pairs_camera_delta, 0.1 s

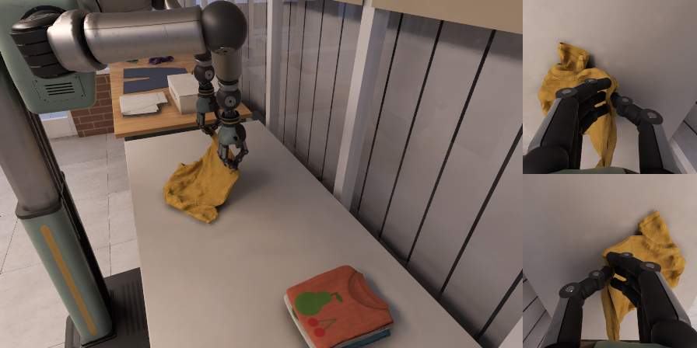R -92 -39 1109, 2 83 56, -92 24 -32, 2, tips 0 -5 143, 23 4 144, 0 14 147, -23 6 145. L -205 -179 1320, 2 83 56, 91 -24 33, 1, tips 0 7 142, 23 -7 144, 0 -12 146, -23 -6 144. Base. Camera 754, 1 -83 -55

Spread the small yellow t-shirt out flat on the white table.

R: position x=+21 y=+11 z=+18 rotation rx=+0.9 ry=+1.3 rz=-1.9 grip=-2 thumb thumb_x=+0 thumb_y=+7 thumb_z=-3 index index_x=+0 index_y=+0 index_z=-1 middle middle_x=+0 middle_y=-10 middle_z=-4 ring ring_x=+0 ring_y=-2 ring_z=-1 | L: position x=+21 y=+10 z=+20 rotation rx=+1.1 ry=+1.0 rz=-1.8 grip=-1 thumb thumb_x=+0 thumb_y=-5 thumb_z=-2 index index_x=+0 index_y=+1 index_z=+0 middle middle_x=+0 middle_y=+7 middle_z=-2 ring ring_x=+0 ring_y=+1 ring_z=-1 | base forward=+0 left=+0 turn_left=+0.0
